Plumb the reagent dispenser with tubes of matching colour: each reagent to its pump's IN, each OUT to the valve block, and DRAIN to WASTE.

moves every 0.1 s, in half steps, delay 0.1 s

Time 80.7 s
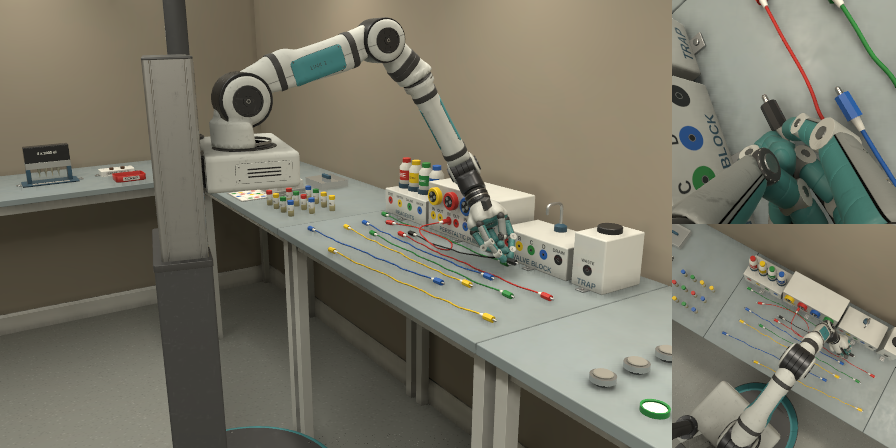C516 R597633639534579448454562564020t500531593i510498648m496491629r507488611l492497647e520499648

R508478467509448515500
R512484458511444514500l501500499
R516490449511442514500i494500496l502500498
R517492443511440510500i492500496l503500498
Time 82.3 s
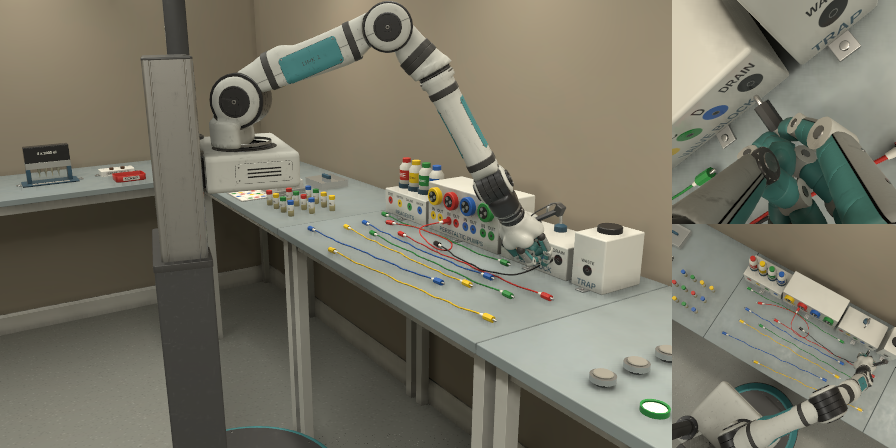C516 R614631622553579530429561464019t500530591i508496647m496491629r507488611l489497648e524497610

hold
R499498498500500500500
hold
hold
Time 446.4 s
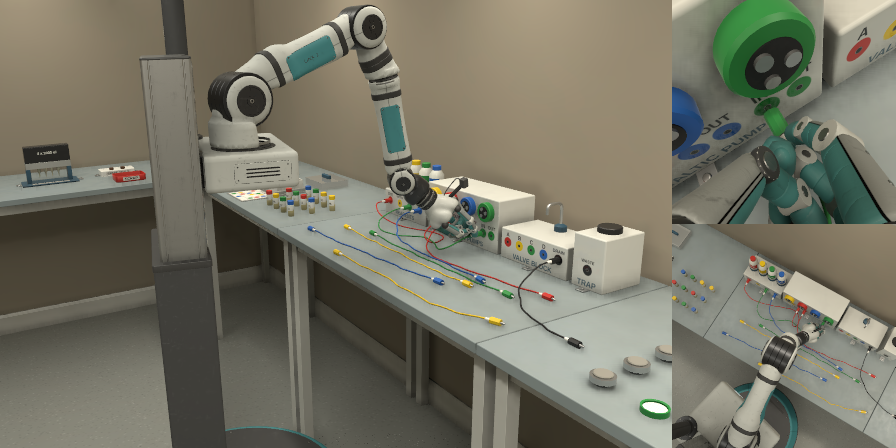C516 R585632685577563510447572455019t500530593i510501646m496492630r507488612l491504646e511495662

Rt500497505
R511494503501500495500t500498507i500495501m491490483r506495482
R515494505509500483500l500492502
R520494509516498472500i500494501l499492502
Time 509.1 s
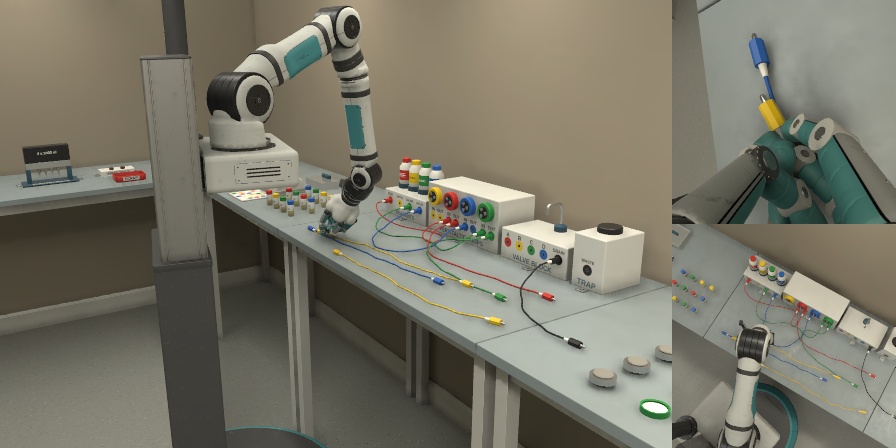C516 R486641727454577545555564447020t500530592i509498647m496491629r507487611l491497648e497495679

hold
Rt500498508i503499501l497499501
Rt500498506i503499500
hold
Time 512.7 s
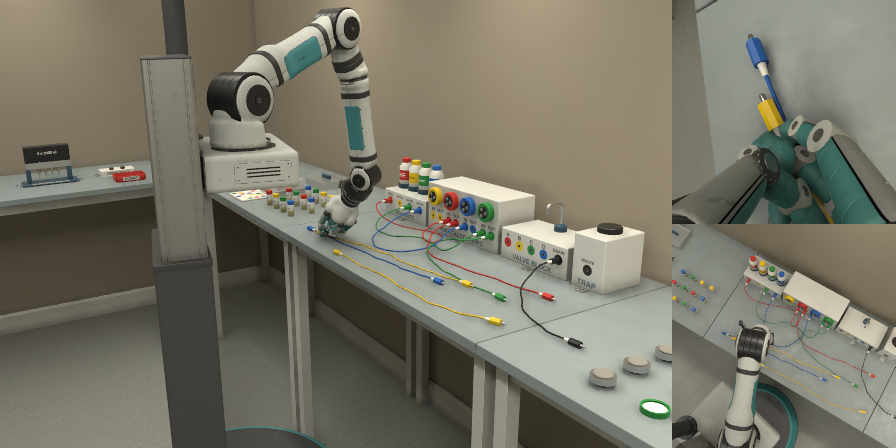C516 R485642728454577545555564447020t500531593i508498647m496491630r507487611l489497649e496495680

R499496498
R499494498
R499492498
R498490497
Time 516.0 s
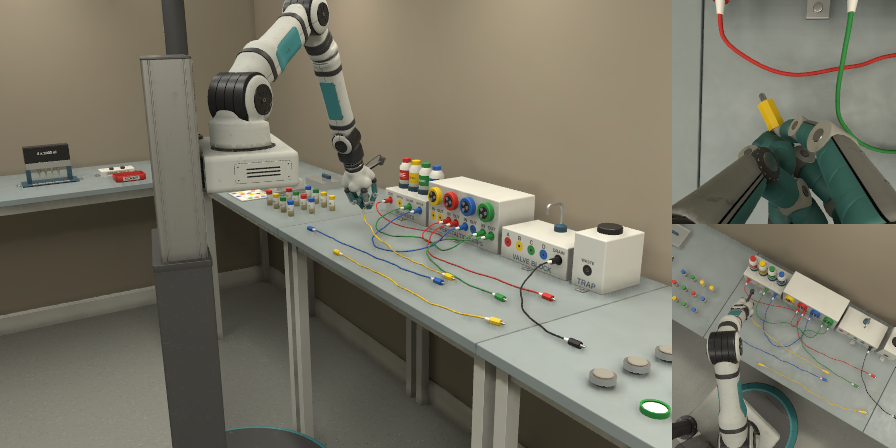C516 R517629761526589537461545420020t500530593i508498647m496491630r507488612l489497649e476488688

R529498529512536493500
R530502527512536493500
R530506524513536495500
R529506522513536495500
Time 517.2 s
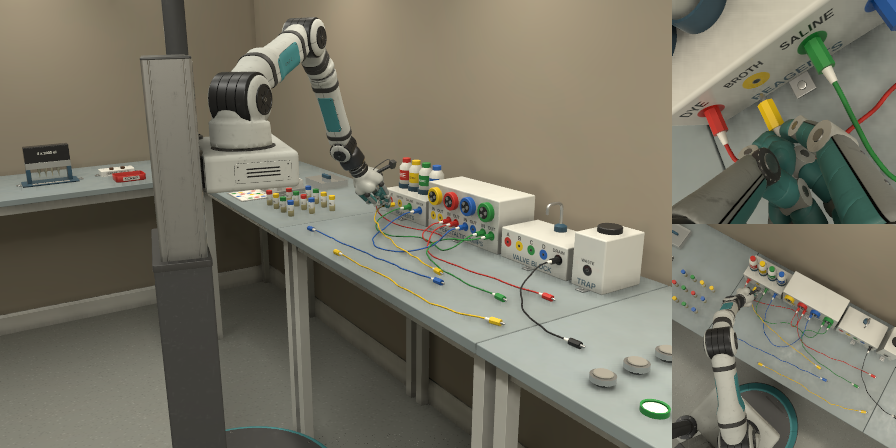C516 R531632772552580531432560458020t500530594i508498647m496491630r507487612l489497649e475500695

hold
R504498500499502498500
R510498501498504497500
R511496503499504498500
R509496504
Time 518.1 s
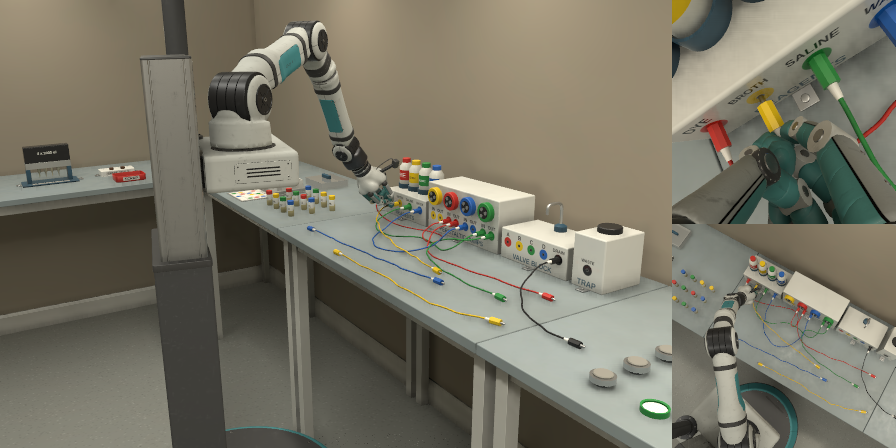C516 R535632773557576531435565461020t500531593i507500647m496491630r507487612l489499649e476502696

R512500505518500471500
R513496506518500468500i500496500l502497499
R510496506513500478500i500494500l501495500
R509494507i500492500
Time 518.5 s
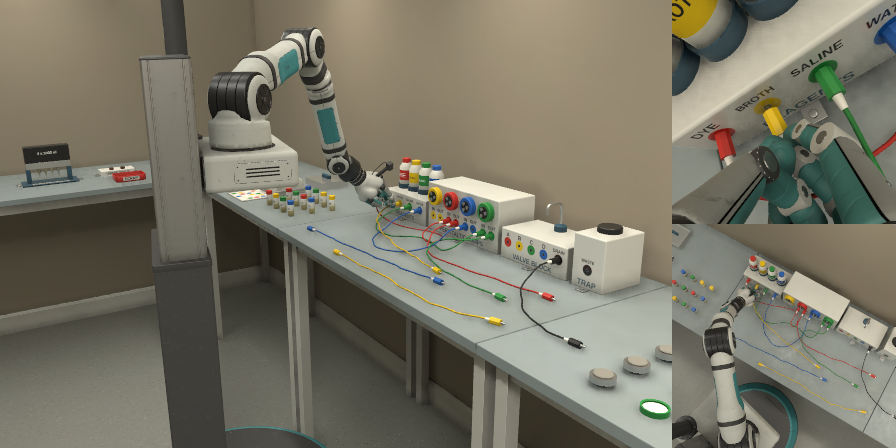C516 R536632774568563538447578467020t500530594i508502646m496491630r507487611l490503647e474507699

Ri500494501l500493501
Rt500497505l499493502
R509494504502500496500t500498507m492492484r506495482l498493502
R510494506507500491500
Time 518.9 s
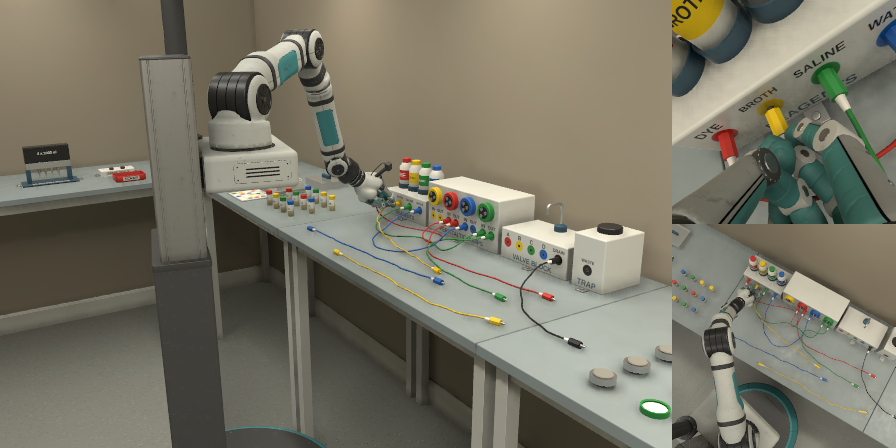C516 R536632774569561538448579468021t500530592i509503646m496490628r507487610l490503647e473507699

R514496508510500485500i501493502
R515496510512500481500m492492484
R518494510513500478500l498492502
R517494509510502485500i499493501l501493501
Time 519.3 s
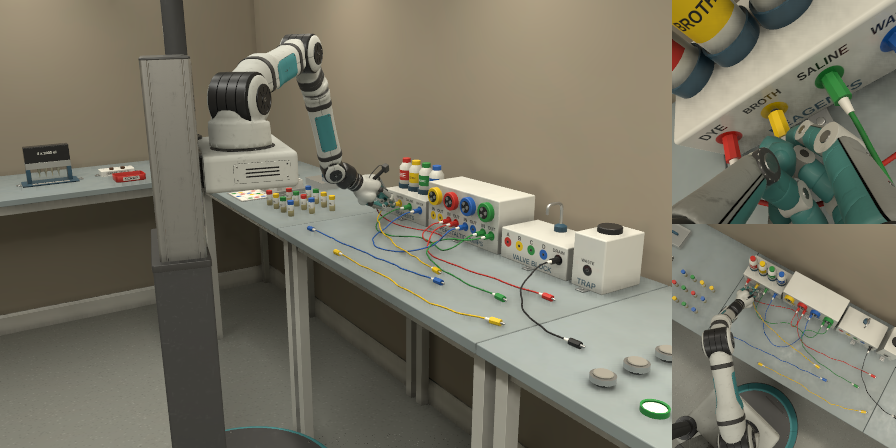C516 R537631775575551542457586472022t500531593i509504645m496489627r507487609l489504647e473511700

hold
hold
hold
R504498500495500508500t500497506m494497493r504498493
R495500496490500518500i499496501m494497494l501496501
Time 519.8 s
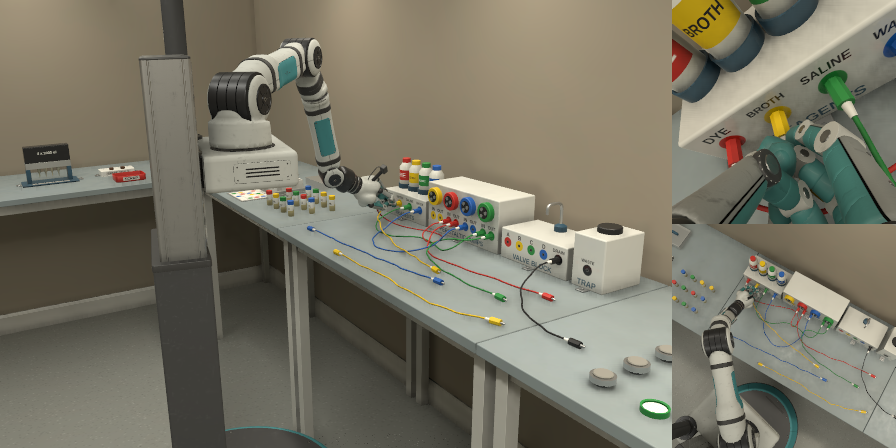C516 R537632775576551542457586473021t500531592i509503646m496490627r507487610l489503647e472512700

R494500494492500514500t500497507i499498500l501498500
Ri498501499r503498493l501501499
Rm495497494
Rt500498508
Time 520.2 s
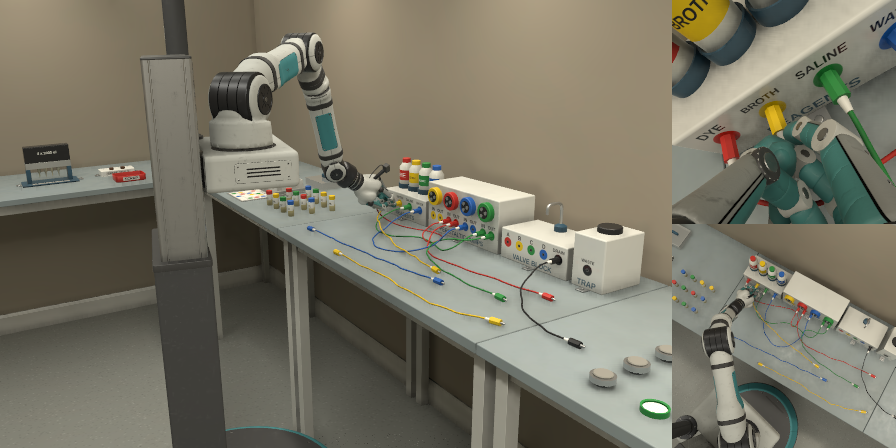C516 R537632774572557540452582470020t500530593i509501646m496491628r507487610l488501648e473509700

hold
hold
hold
R496496498
hold
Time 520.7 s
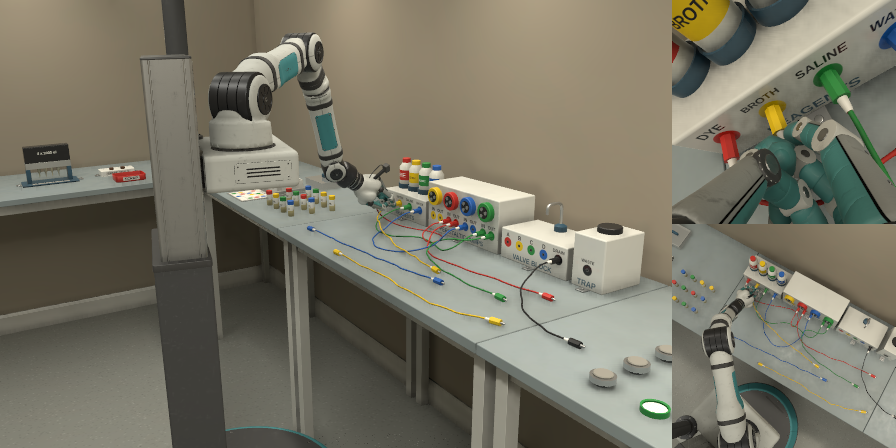C516 R536632774572557540452582470020t500531592i509501646m496491629r507488611l489501648e473509700

Rt500497506i498500499r504498493
R499496498501500502500i498499499l501499500
Ri499498500l501498500
R498496497500500500500t500497507i504499500l496499500
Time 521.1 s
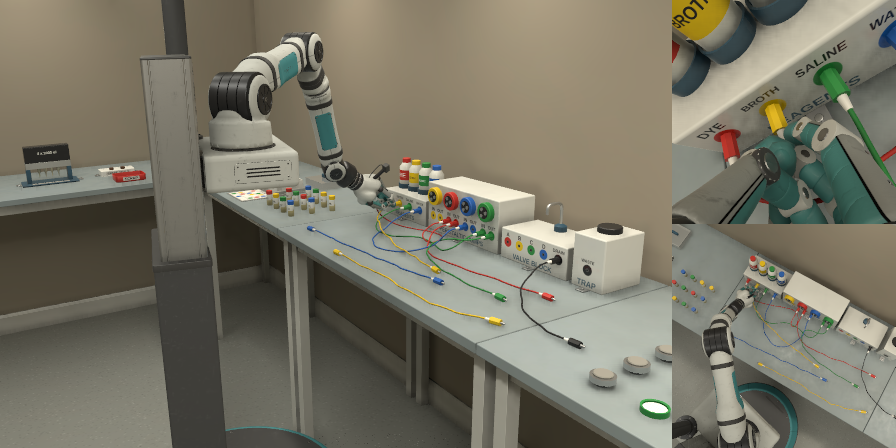C516 R536632774572557540451582470020t500530592i509501646m496491629r507488611l489501648e473509699

Rt500498508
R499498498
Ri503498500l497497500
Ri503496500l498496500
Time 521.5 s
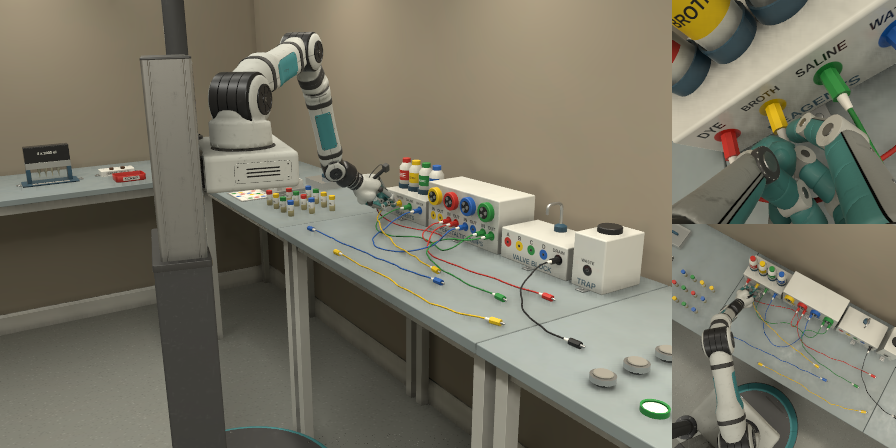C516 R536632774572557540452582470020t500531593i513500646m496491629r507488611l485500647e473509700

Rt500497506l499496500
Rt500497506i502497501l500497500
hold
Ri501499500
Ri500499500
Rt500497508
hold
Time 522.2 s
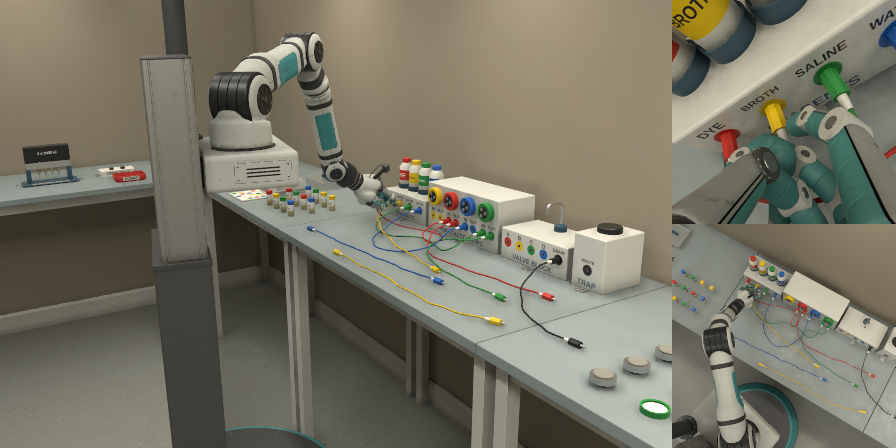C516 R536632774572557540452582470020t500530591i515495647m496491629r507488611l485496647e473509700

hold
Rt500498507
Rt500497506
R501496497t500497506
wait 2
Rt500498507
Rt500498508
R496494498t500498509m491491484r505496483
R482482490498500501500t500498508
R466470483495500503500m491492484r505496483
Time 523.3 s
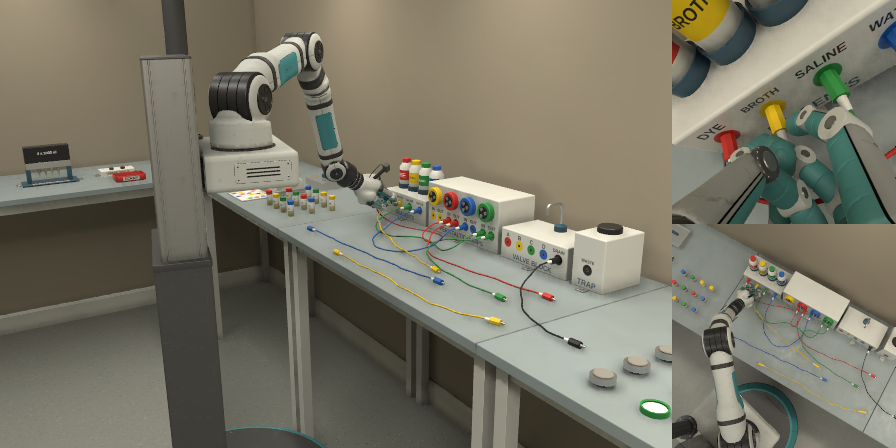C516 R535631774572557540451582469021t500531593i515495647m496490627r507487610l485496647e472507699

R448460491487502513500m491493484
R437460507480504521500
R447480541485502525500
R472508563494500525500
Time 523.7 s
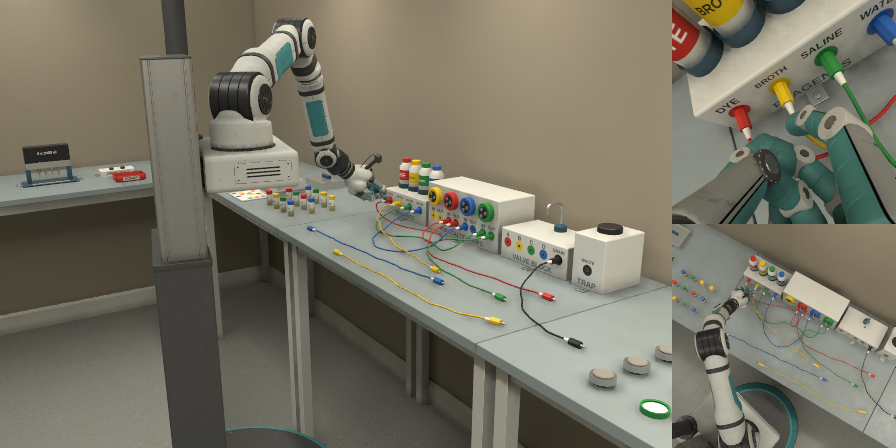C516 R525624774566568533443573463021t500531591i515495647m496490627r507487609l485496647e466499698

R499524557501502521500
R514524531502504515500m491493484
R512514509
hold
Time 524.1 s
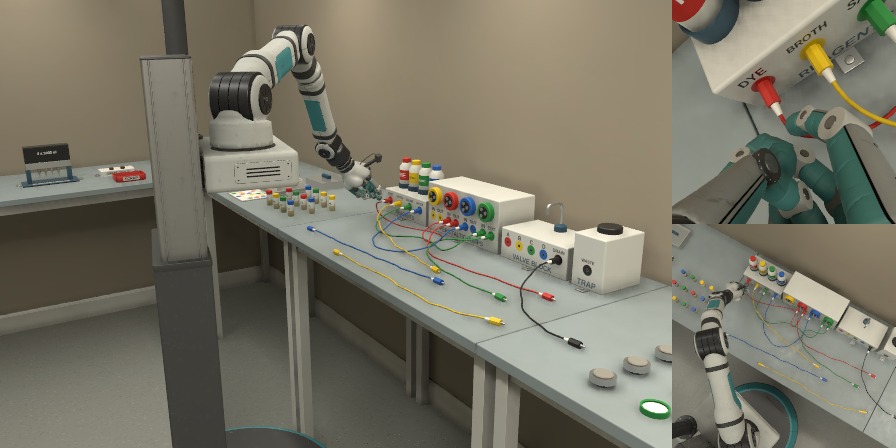C516 R525630785557576531433565463022t500531592i515495647m496490626r507487609l485496647e469506700

R500498496
hold
hold
hold
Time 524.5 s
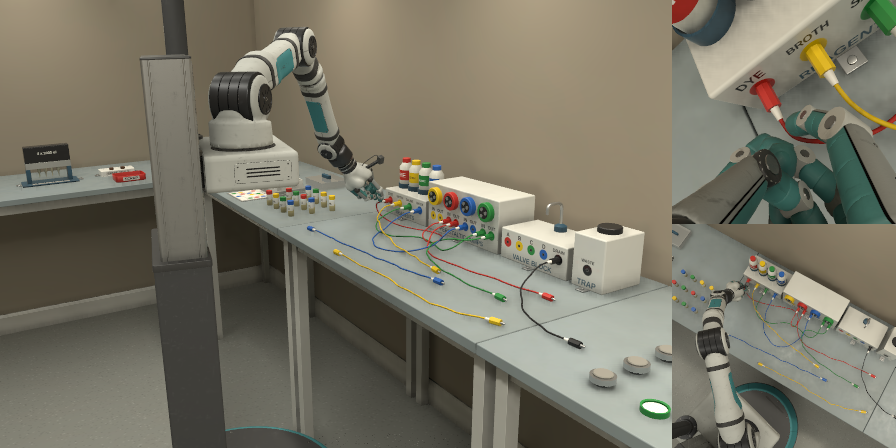C516 R525630784557576531433565463021t500531591i515495647m496490626r507488609l485496647e469506700

R508502502498500501500t500497507m494497493r503498493
R517508506497500499500
R521512508t500497508m494497494
R518510508499500498500r503498493
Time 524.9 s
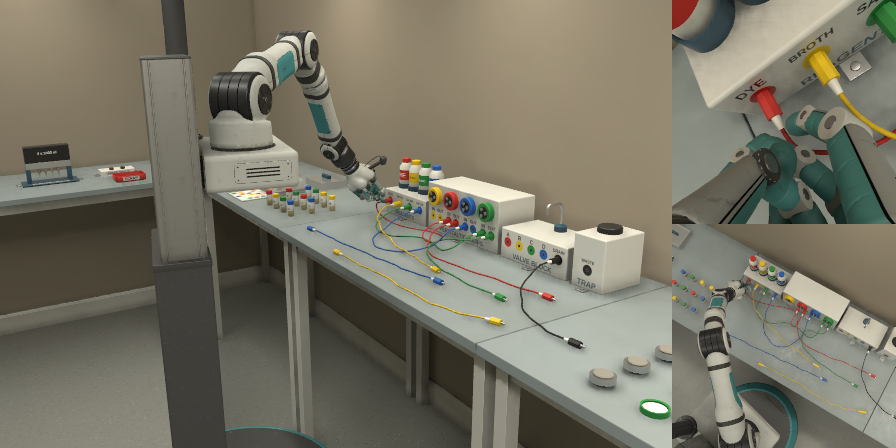C516 R528632786557577530433564462020t500531591i515495647m496491628r507488610l485496647e470509701

Rt500497509m495497494
R502500499r503498493
hold
Rt500497507
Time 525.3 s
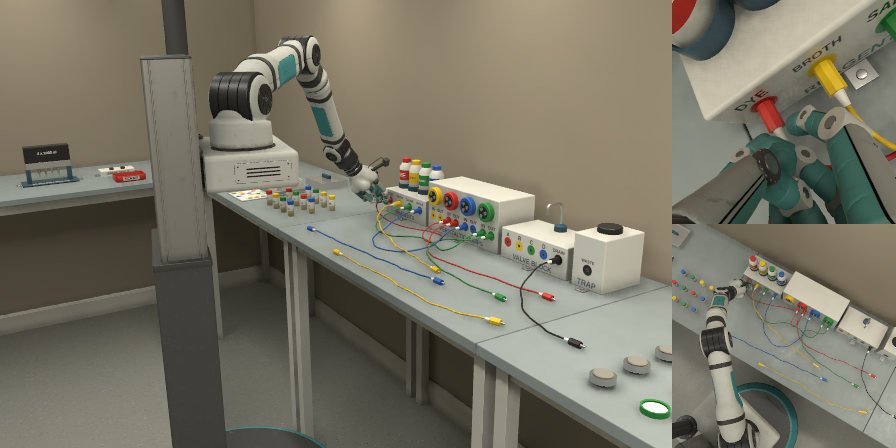C516 R530633787557577530433564462020t500531592i515495647m496491628r507488610l485496647e471511701

Rt500497506i496501500r503498493l504501500
hold
Rt500497507
Ri496501500l504501500
Rt500498508l504501499
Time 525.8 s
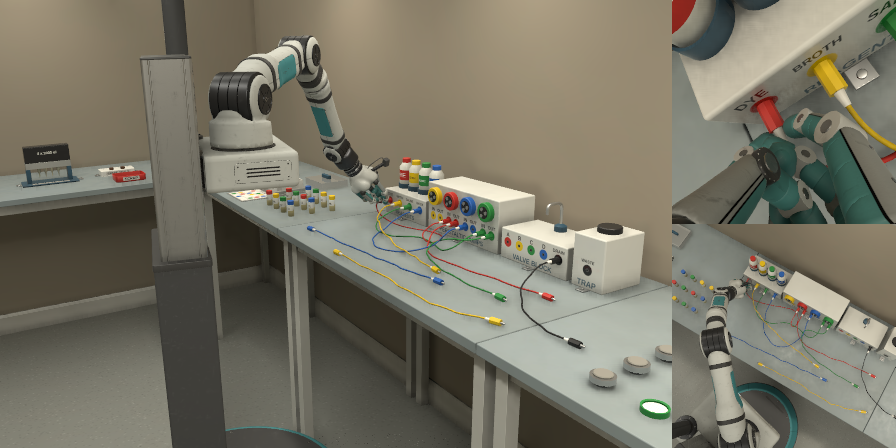C516 R530633787557577530433564462020t500530591i512496647m496491628r507488610l488496647e471511701

Rt500498508i497501499l504501499
Rt500498509i497501500l505501499
hold
Rt500497507i497501499l505500498
Rt500497507i495501499l507500497
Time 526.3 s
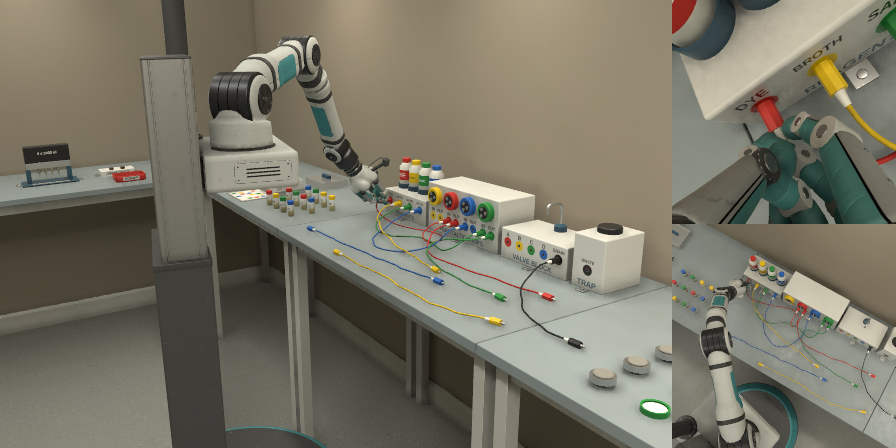C516 R530633787557577530433564462020t500531592i510497648m496491628r507488611l491497648e471511701

Rt500497506i494501497l507500496
Ri493501496
hold
Rt500497509i497500498m491491483r505495483l502500498
R499498498506500487500i495501497l504500498
R499500498513500476500i493501496l505501496
R497500499518500471500i491500496m491492484l508499496
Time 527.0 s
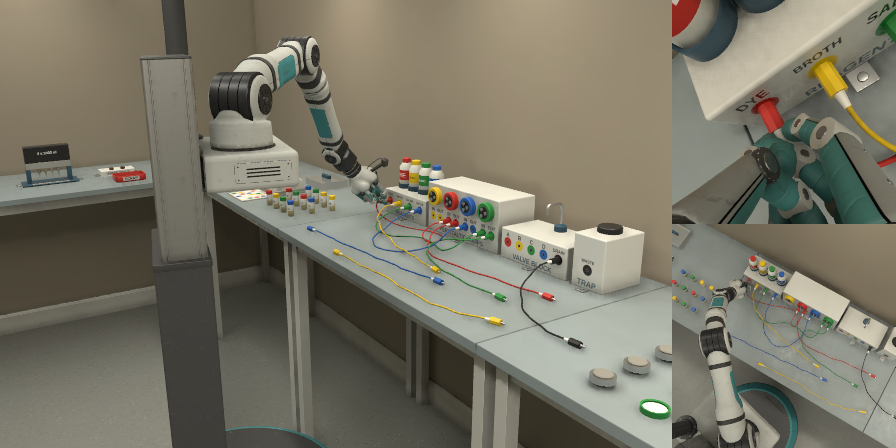C516 R530633787563570533439571465021t500531592i510498647m496490627r507487609l490498647e469512702

R504498502518500471500i490500495l509499496
R508498505517500469500i488499495l511498496
R511496507517500469500
R514496508515500475500
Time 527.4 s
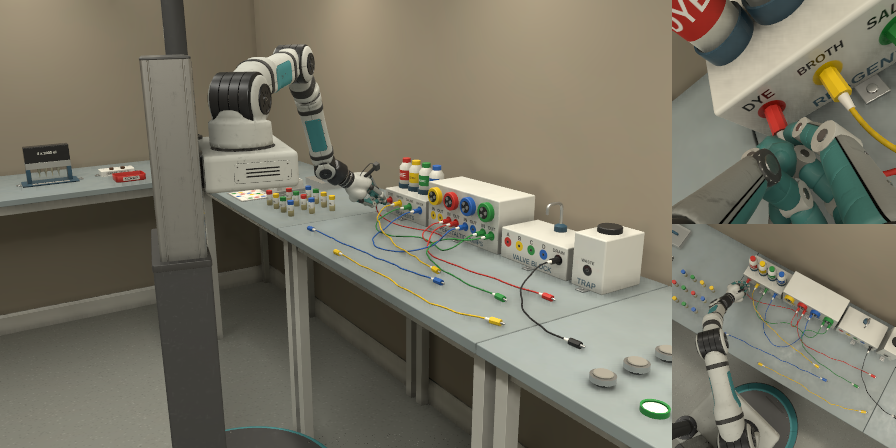C516 R530633787576551540456586474021t500531591i509502646m496490627r507487609l492502646e466519704

R516496507510500485500t500497509i498491500l501492500
Ri497485500l501487501
Ri497482500l502482501
Rm491493484l501481501
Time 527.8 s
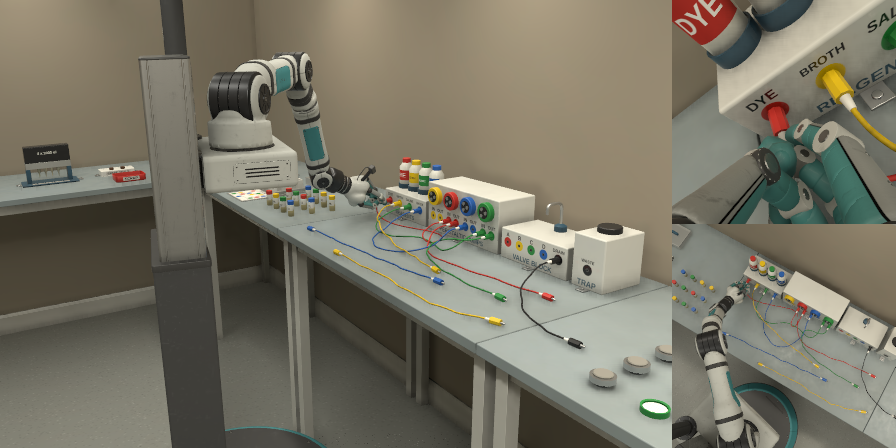C516 R530633787579545542461589477022t500531592i509502646m496489626r507487609l492501646e466521704

Ri497482501l501481501
Ri496482501l501481501
R517488509
R514488508504500495500t500497506i499499500m495498495r503499495l501499500
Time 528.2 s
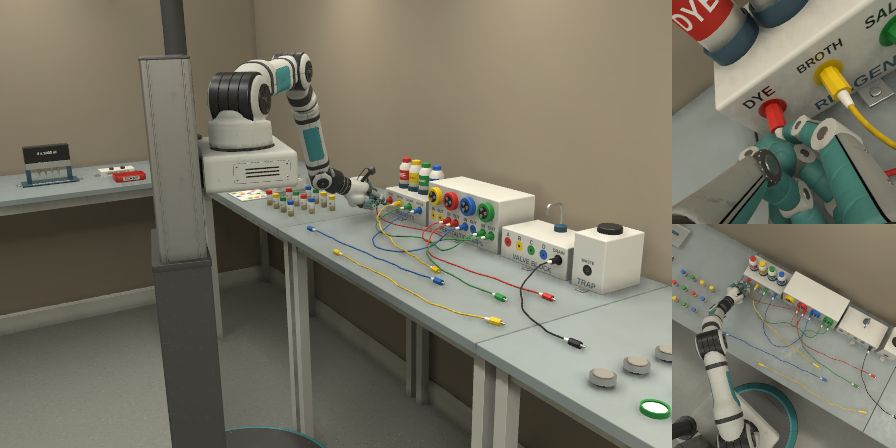C516 R530634787579545542461589476022t500531591i508499646m496489626r507487609l491498646e466522704

R510490506
R505490501501500502500
R499494498490500515500t500497508i500496501m495498495l500496501
R498494497488500519500
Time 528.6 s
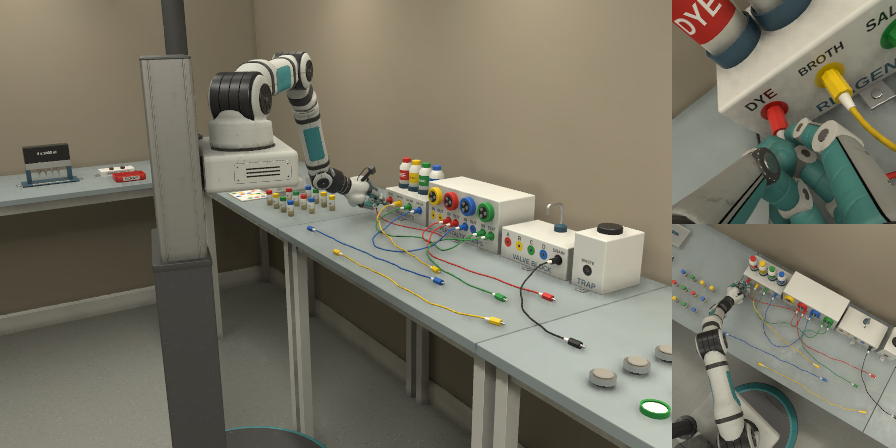C516 R530633787576551540457586474020t500530591i510501647m497491628r507488610l491500646e466519704

Rt500498509i499497500
hold
R499496498l501498500
Rl501499500
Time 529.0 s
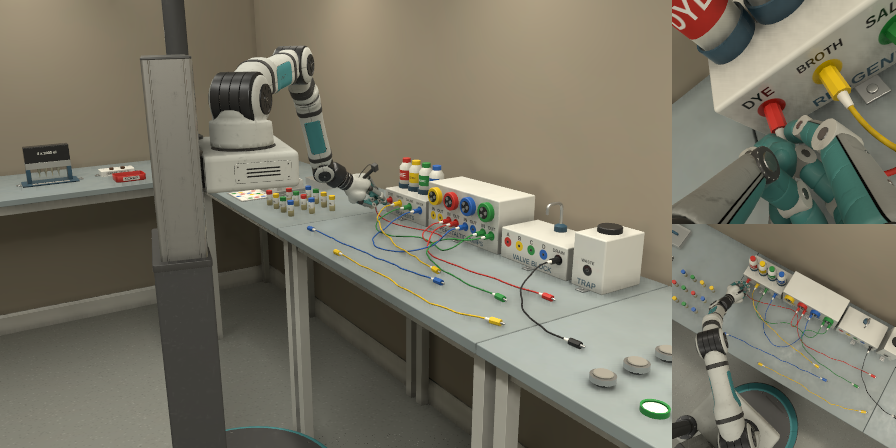C516 R530633787575553540454585473020t500531591i510500647m496491629r507488611l490499647e466517704

Rt500497506i498499500m495498495r503498495
Rt500497505i503499500l497499500
hold
Rt500497506i503499500
Rt500497507i503499500l497499500
Rt500498508i502498500l497498500
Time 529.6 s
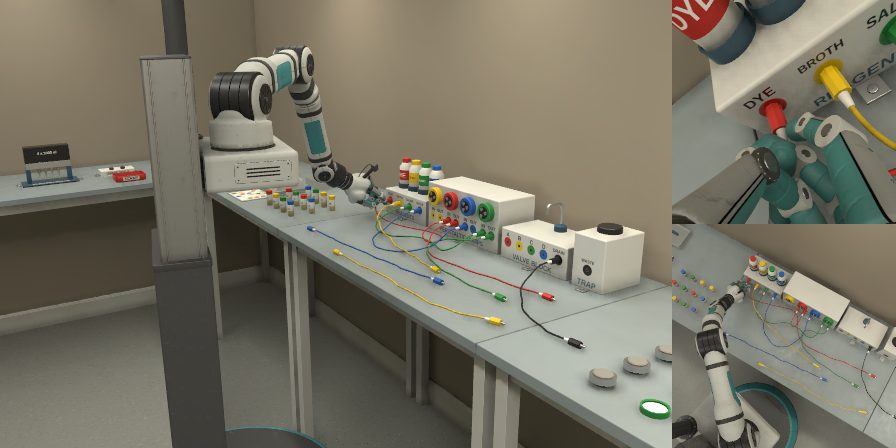C516 R530633787575553540454585473020t500530591i513499647m496491629r507487611l487498647e466517704

Rt500498508i502497500
Rt500498508i502497500l498498500
Rt500498508
Ri501498500
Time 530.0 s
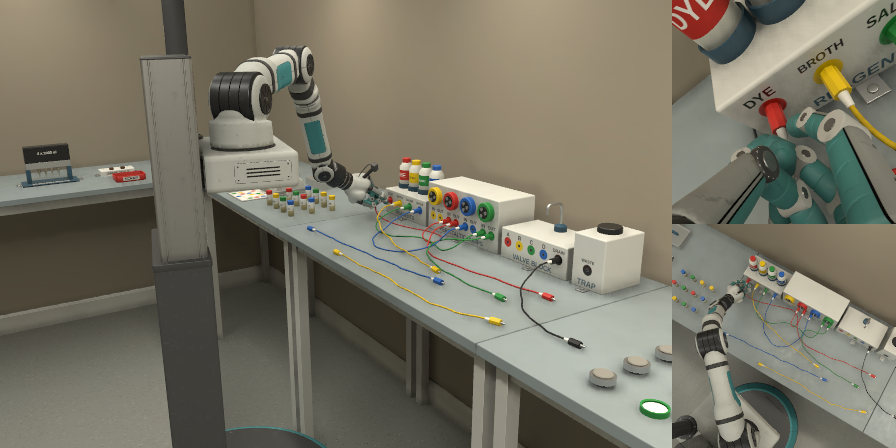C516 R530633787575553540454585473020t500531592i516496647m496491629r507488611l485496647e466517704

Rt500497506
Rt500497505m495497495l500499500
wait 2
R488486491501500502500t500498509m491491484r505495483
R474474483500500504500
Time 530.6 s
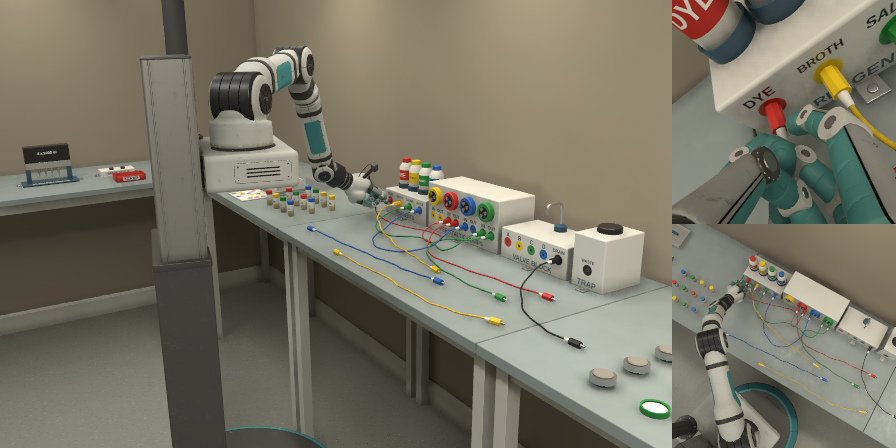C516 R529632787574554540454584473020t500530592i516495647m496491629r507487611l485495647e466516703

R460460468493494509500m491492484r505496483
R457454451488490514500m491493485
R489464434485494518500m491493485
R527482421486500520500m491493485r505496484
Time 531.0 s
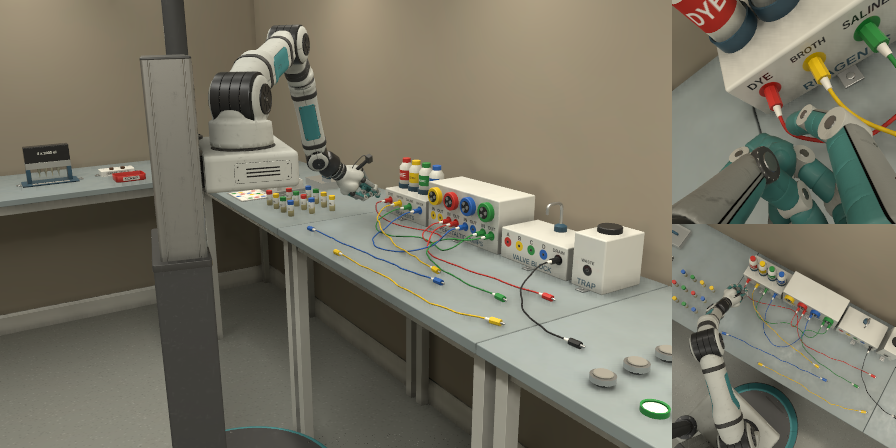C516 R523625775566565538446576464022t500531591i516495647m496489627r507487609l485495647e465500699

R550496416488506519500
R555500421490508518500m491493484
R554508438493506516500
R547516458497504514500
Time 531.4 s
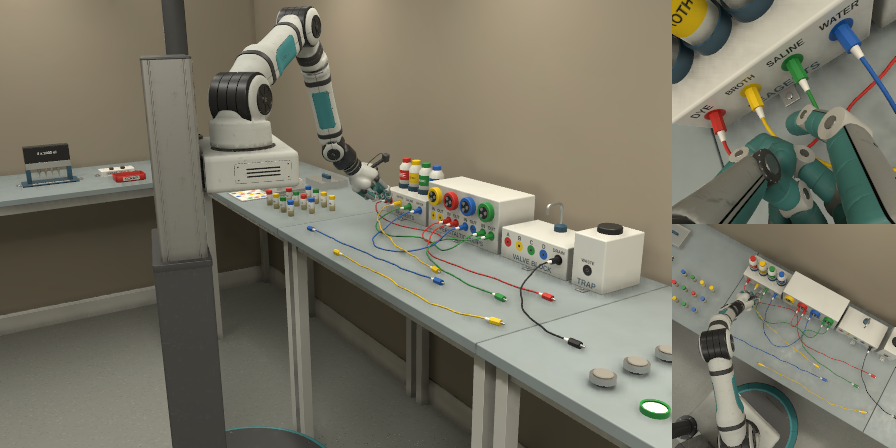C516 R533626762560574532437568462022t500531591i516495647m496489627r507487609l485495647e474493692

R535520481499504510500
R524520497501502506500m491493484
R510512501
hold
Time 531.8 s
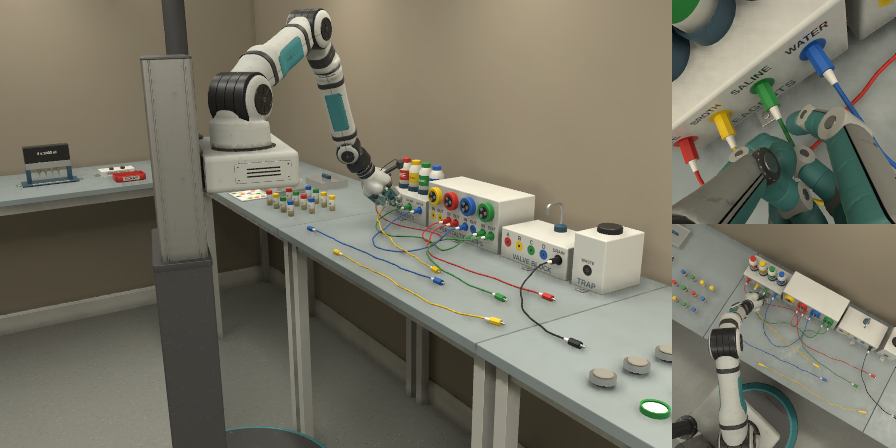C516 R539630760556577531433564463022t500531592i516495647m496489626r507487609l485495647e479495692

hold
hold
R509502504499500498500t500497507m494497494r503498493
R517508509497500499500
R520510509497500499500t500497508
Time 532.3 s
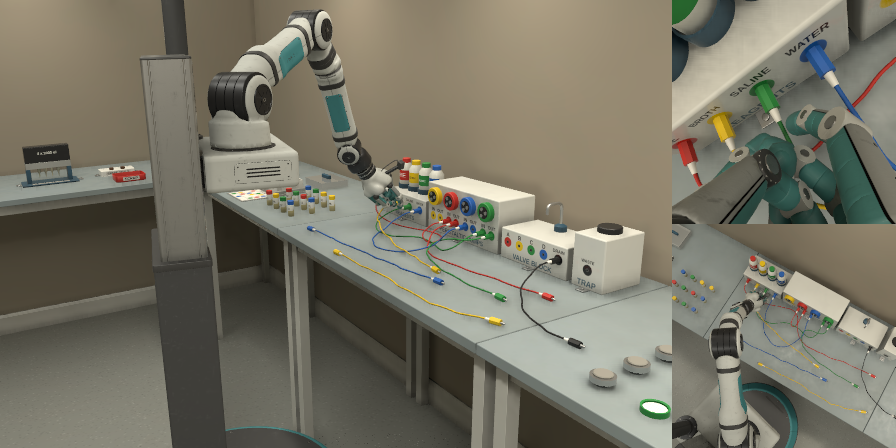C516 R541631761557577530433564462021t500531591i516495647m496490628r507487610l485495647e480497692

R517508509m494497494r503498493
R510502506
Rt500497509
Rm495497494r503498493
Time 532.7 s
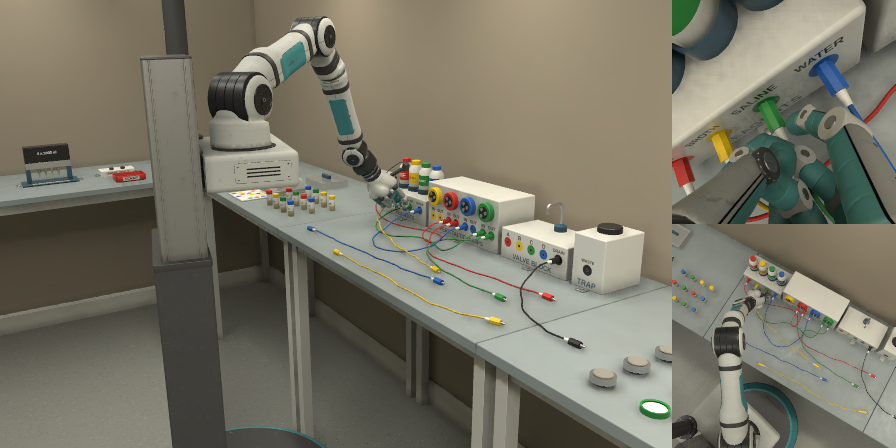C516 R543632762557577530433564462021t500531593i516495647m496491628r507487610l485495647e481500693

hold
Ri496501500l503501500
Rt500497507r503498494
Rt500497506l503501500
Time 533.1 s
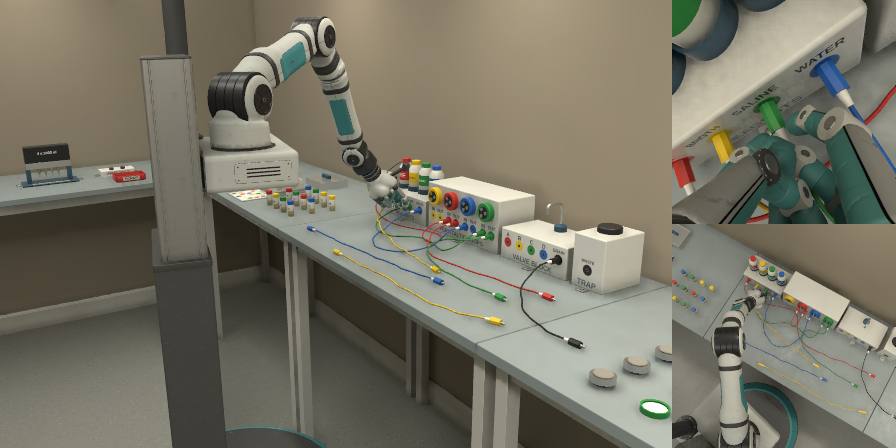C516 R543632762557577530433564462020t500531592i514495647m496491629r507488611l486495647e481500693

Ri497501500l503501500
Rt500497507i497501500l503501500
Ri497501500l503501500
Rt500498508i497501500l503501500
Rt500498508i496501499r503498493l503501499
Rt500498508i496501499l503501499
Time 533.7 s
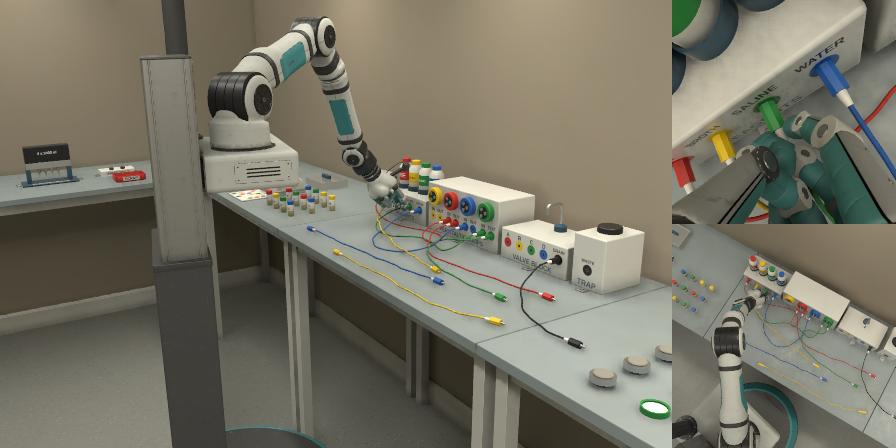C516 R543632762557577530433564462021t500530593i511497648m496491629r507487610l490497648e481500693

Ri494500498l504501500
Ri493500497l504501499
Rt500497507i491499496l505501499
Rt500497506l507501496
R501500497501500497500t500497508i489499494m491492484r505495483l509501495
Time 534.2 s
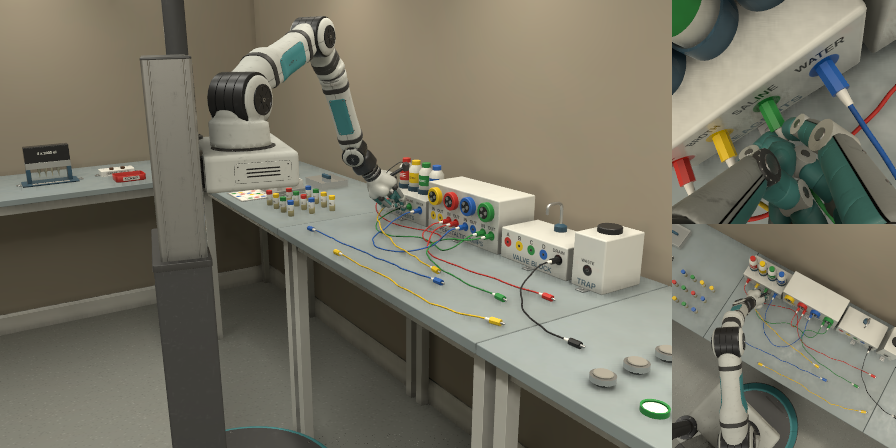C516 R543632762557577530433564462020t500530592i510498648m496491629r507487611l490497648e481500693

R500500496508500486500i488499493l509501494
R500500496514500473500i488498493m491492484r505496483l509500494
R501498497518500468500i489497492m491492484l510499493
R505496501518500468500i489497492l512499492
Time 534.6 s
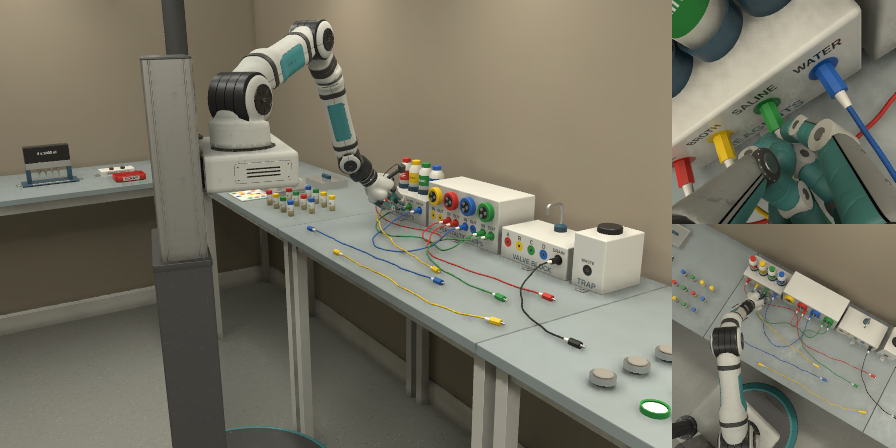C516 R543632762569562536446578469022t500531592i508498646m496490626r507487609l490499647e479503695

R509496504518500471500m491493484l514497492
R513496506518500471500
R514494508515500475500
Ri498496502l503494501
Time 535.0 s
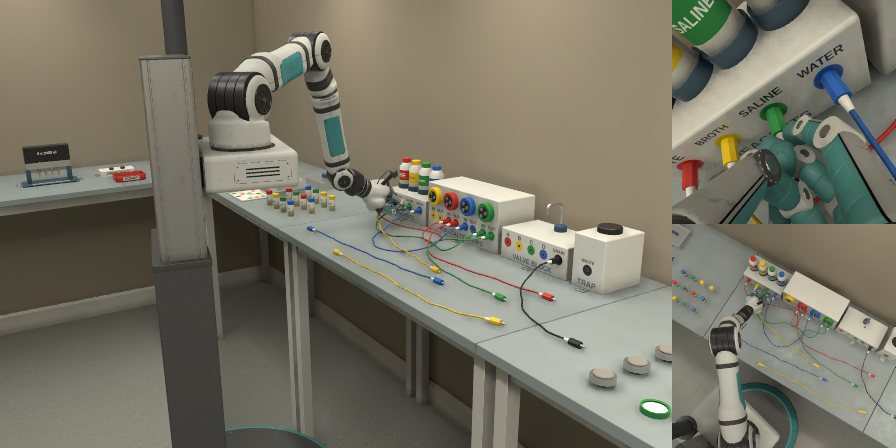C516 R544633763579545542461589477022t500531591i509501645m496490626r507487609l490503645e478511698

Ri493494501l506489502
Ri488492499l510485500
Ri488488498m491493484l509484500
R514494508502502496500t500497508i498498500m495498495r503499495l502498500
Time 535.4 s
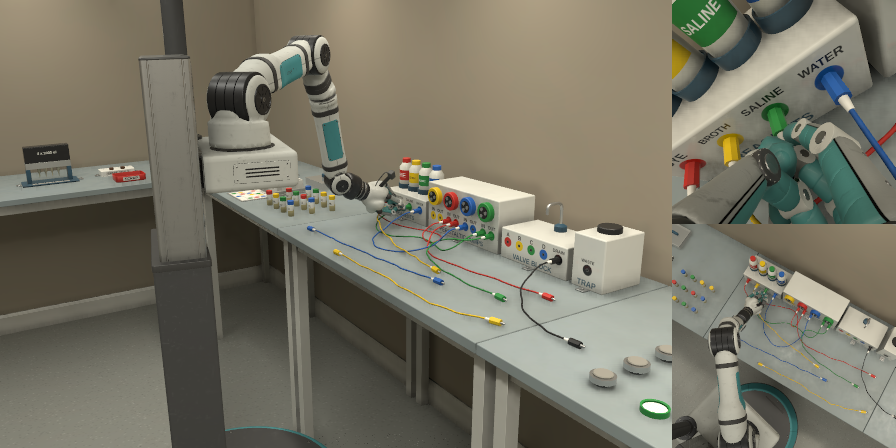C516 R543633762579545542461589477022t500531591i508501647m496489626r507487609l491502648e478511698

R510496506l502499499
R507496503500500500500t500497509
R500498500492500514500m495498495l502497499
R498498497489500521500r503499495
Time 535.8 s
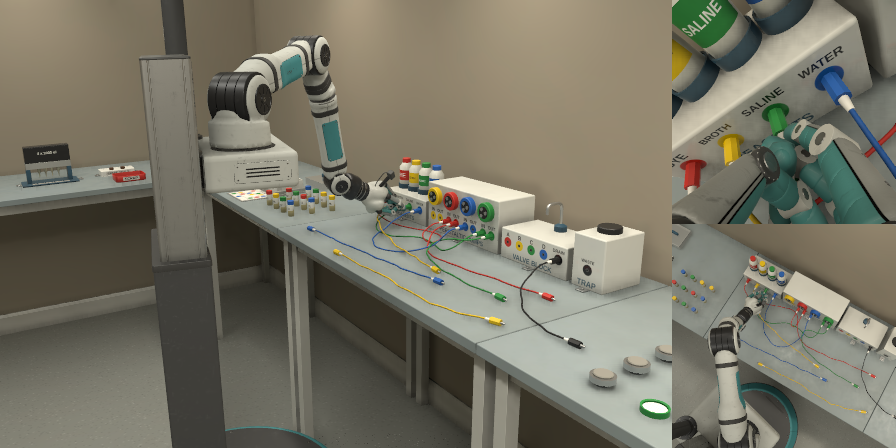C516 R543632762578548541459588476020t500531592i509501647m496491628r507488610l490503648e478510698

Rt500497506i498499499
hold
Rt500497505m495497495
R499496498t500497506
Rt500497507i503499500l497499500
hold
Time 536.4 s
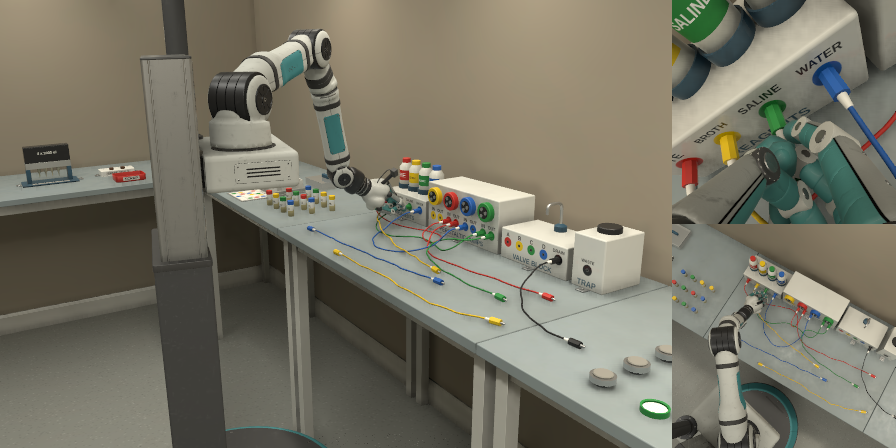C516 R543633762575553540454585473020t500530591i510500648m496491629r507488610l490502648e478507697

Rt500498508
Rt500498509i503499501l497499501
Ri502498500l498497500
Ri502497500l498496500
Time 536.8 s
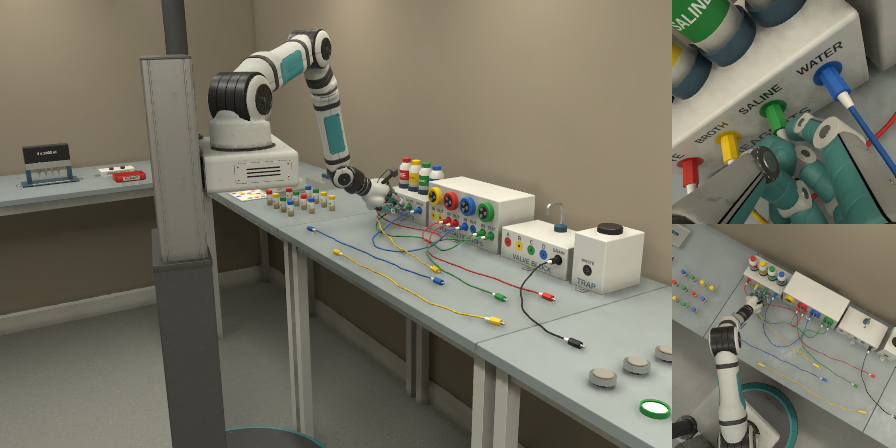C516 R543632762575553540454585473020t500531592i513499648m496491629r507488611l486500648e478507697

Rt500497506i502497500r503498495l498496500
Rt500497505i502497500m496497495l498496500
Ri502498500l498497500
Rt500497506i503498500
Ri502499500
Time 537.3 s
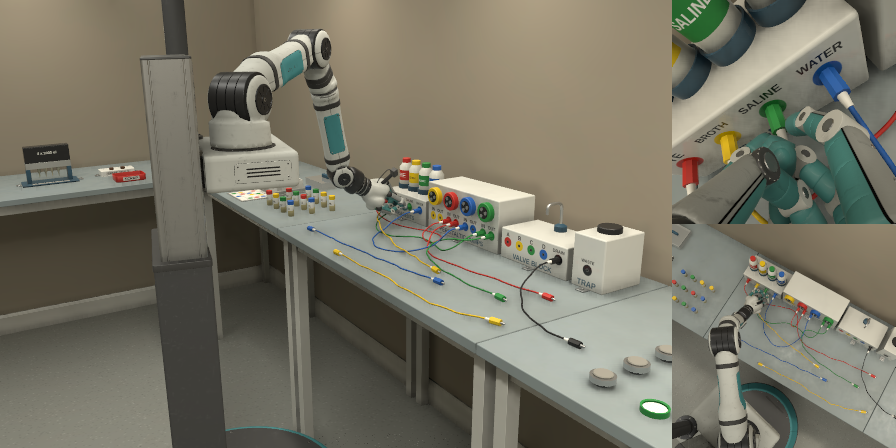C516 R543632762575553540454585473020t500530591i515495648m496491629r507487611l484495648e478507697

Rt500498507i500500499l500500499
Rt500498508l501500499
R491492493t500498508m491491483r505496483
R480480486498502501500m491492484
R463466473499506503500t500498507m491492484
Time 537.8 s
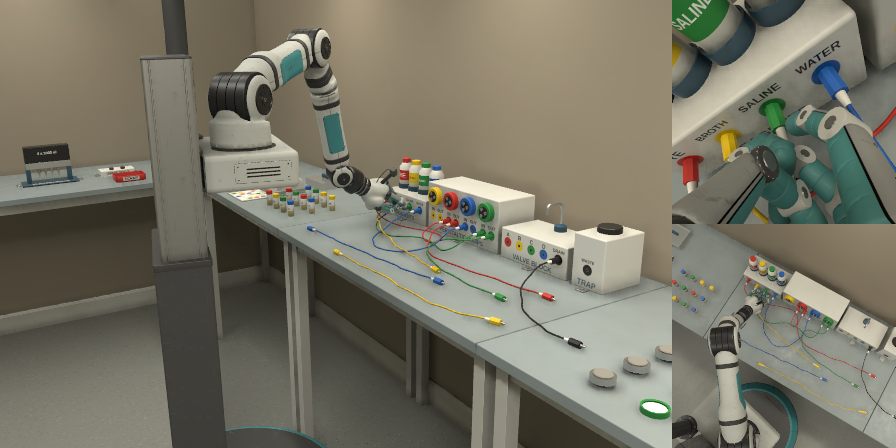C516 R541631761575554539453584473021t500530591i515495647m496490627r507487610l485495647e477505697

R449456454500514507500m491493484r505496483
R456460426497524511500
R485476400495534512500
R510494380495544512500m491493484r505496484
